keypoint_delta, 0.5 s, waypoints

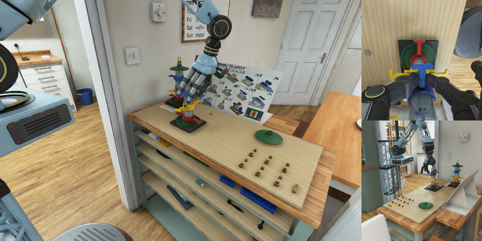R 84 270 769, -22 97 9, -70 -9 -71, 6, tips 0 -15 175, 30 95 176, 0 14 178, -30 95 176. Camera 471, 0 48 88, 100 -1 0

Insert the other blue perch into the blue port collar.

R500501500505500505497499496t500495500i500501499m500504500r500501500
